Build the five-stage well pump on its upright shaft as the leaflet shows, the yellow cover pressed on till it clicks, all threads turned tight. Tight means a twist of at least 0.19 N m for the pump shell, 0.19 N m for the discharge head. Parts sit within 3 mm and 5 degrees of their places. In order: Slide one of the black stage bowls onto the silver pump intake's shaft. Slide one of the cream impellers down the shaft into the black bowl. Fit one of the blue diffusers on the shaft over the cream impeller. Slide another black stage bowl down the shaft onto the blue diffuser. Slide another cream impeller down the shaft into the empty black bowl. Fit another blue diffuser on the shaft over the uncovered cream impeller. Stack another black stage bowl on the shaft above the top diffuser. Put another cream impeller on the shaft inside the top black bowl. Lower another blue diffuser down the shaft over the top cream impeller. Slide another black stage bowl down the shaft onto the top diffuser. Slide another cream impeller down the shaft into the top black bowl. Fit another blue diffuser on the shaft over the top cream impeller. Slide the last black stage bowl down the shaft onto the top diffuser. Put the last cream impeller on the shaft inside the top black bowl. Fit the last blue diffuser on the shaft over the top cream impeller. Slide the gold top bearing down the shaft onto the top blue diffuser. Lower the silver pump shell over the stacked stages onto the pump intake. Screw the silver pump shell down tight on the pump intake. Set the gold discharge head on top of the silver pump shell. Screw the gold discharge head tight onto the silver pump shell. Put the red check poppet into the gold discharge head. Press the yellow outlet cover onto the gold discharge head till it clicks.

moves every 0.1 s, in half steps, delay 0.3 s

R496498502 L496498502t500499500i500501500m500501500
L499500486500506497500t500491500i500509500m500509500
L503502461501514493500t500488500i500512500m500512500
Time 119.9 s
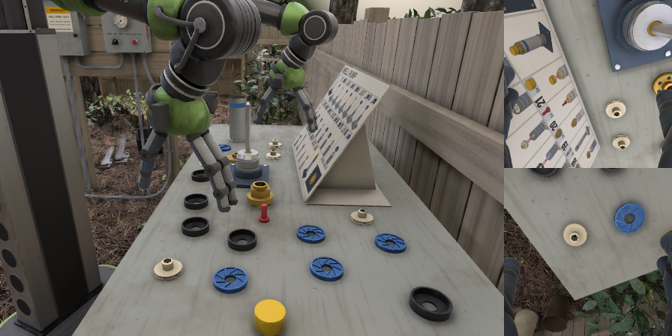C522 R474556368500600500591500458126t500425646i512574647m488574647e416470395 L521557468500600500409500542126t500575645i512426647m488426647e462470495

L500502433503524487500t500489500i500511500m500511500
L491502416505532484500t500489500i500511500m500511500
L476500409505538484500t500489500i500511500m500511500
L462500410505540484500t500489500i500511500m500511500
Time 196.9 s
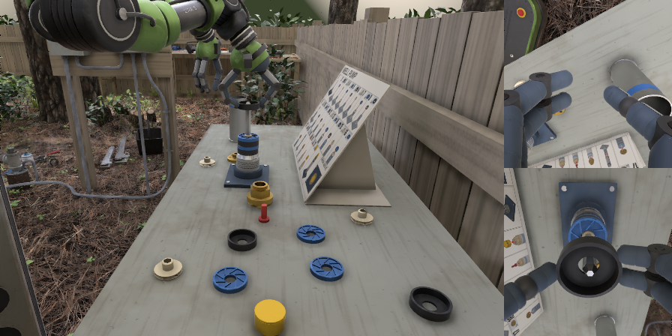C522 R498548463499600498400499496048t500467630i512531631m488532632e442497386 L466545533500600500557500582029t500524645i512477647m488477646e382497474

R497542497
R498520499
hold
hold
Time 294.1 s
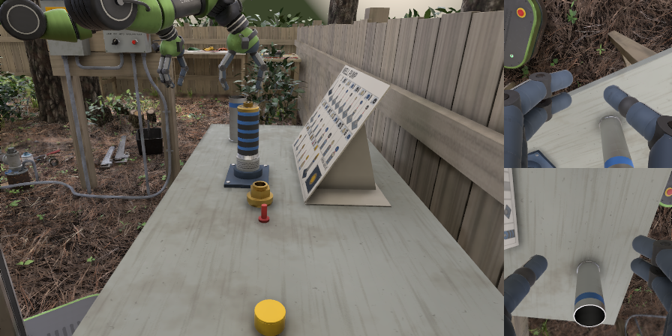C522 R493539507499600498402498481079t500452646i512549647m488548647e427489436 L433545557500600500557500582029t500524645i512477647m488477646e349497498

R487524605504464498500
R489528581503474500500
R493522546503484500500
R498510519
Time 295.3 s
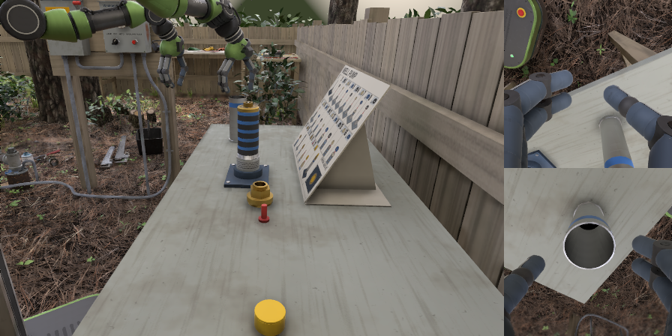C522 R488546545500600500418500443082t500450646i512549647m488549647e435474459 L433545557500600500557500582029t500524645i512477647m488477646e349497498

R498520496t500504500i500496500m500495500
R498540496
R498552496t500504500i500496500m500495500
R497546497t500504500i500495500m500495500
R498536499t500504500i500495500m500495500
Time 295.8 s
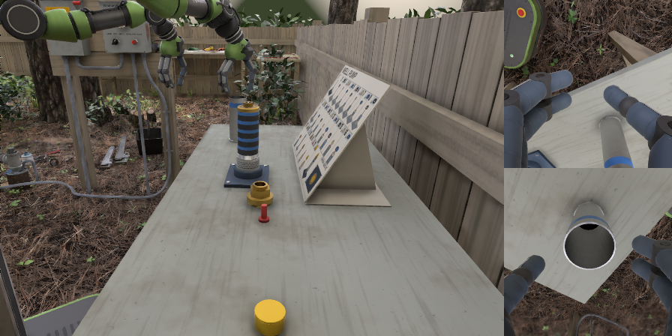C522 R488547545500600500418500443081t500450646i512548647m488548647e435474459 L433545558500600500557500582029t500524645i512477647m488477646e349497498

R500524497500500497500t500504500i500495500m500495500
R498512496t500505500i500495500m500495500
Rt500505500i500495500m500495500
Rt500505500i500495500m500495500
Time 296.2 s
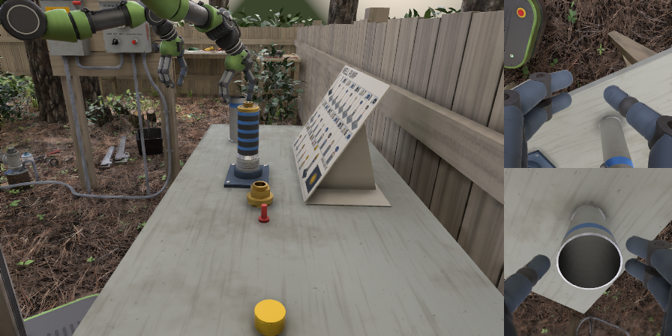C522 R488555545500600500418500443069t500456646i512542647m488542647e436471462 L433545558500600500557500582029t500524645i512477647m488477646e349497498

Rt500505500i500495500m500495500
Rt500505500i500495500m500495500
Rt500501500i500495500m500499500
Rt500505499i500497499m500497499
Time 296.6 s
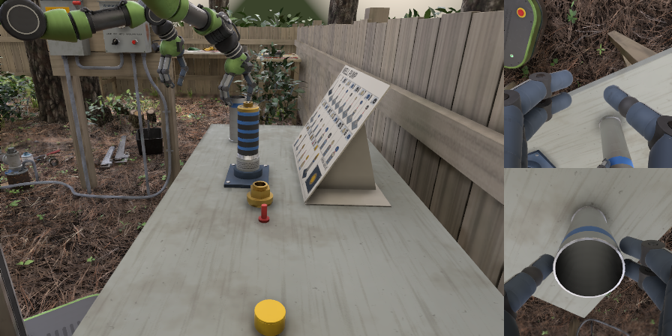C522 R488557545501600500418500443058t500461646i512537647m488536647e436470463 L433545558500600500557500582029t500524645i512477647m488477646e349497498

R500496497t500513497i500491498m500490498
R500482497t500522494i500484496m500484496
R499466494t500522494i500483496m500482496
R501446483500504500500t500522494i500481496m500481496
R503432464500508500500
R506422438500514500500
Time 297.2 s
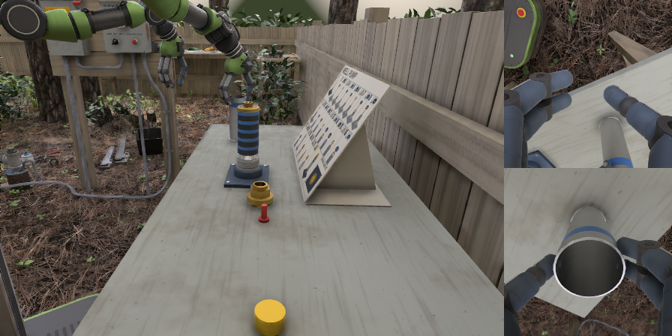C522 R488556545501600500418500443052t500466645i512534647m488534646e436471462 L433545558500600499557500582029t500524645i512477647m488477646e349497498

R508418414500518500500
R509418399500520500500
R510416395500522500500
R512416396499524502500
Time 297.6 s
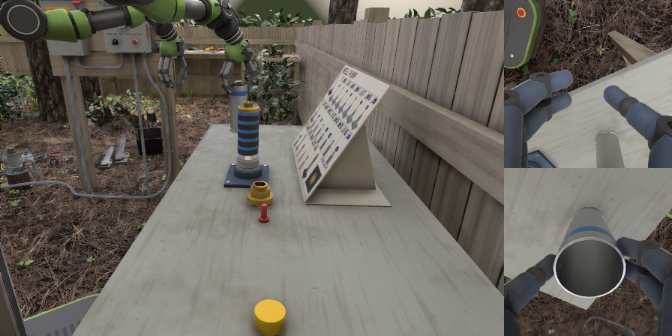C522 R489545538501600500415501448051t500466645i512534647m488534646e433478455 L433545558500600499557500582029t500524645i512477647m488477646e349497498

R512414399499524502500
R512414399497524500500
R511414401498524499500
R512414399498524499500
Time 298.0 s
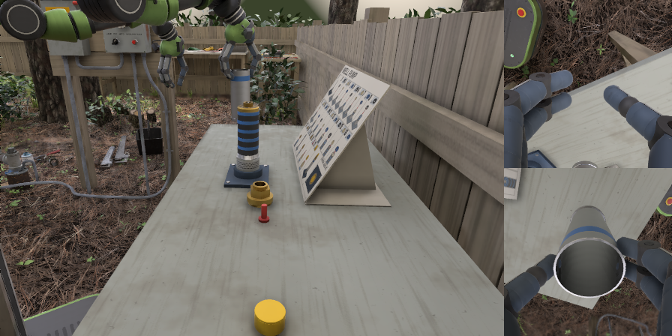C522 R491533522501600500409501458051t500466645i512534647m488534646e429486441 L433545557500600499557500582029t500524645i512477647m488477646e349497498

R511416398498524499500
R512422394497522500500
R513428392497524500500
R514438390497524500500
